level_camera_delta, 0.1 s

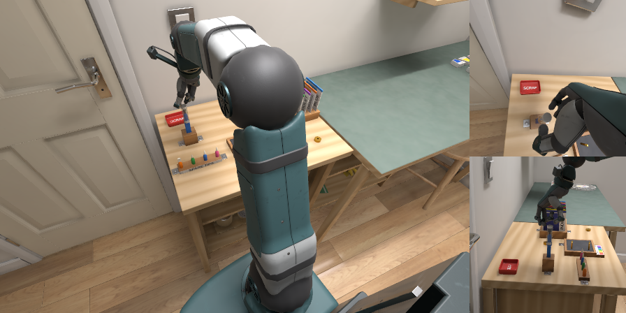R -168 446 603, -33 89 -30, 22 38 90, 21, tips 16 22 106, 17 72 107, 6 44 74. Camera 1424, 0 75 66, 100 0 0

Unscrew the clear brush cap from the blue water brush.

R500517500496505500499t500501500i500500500m500500500
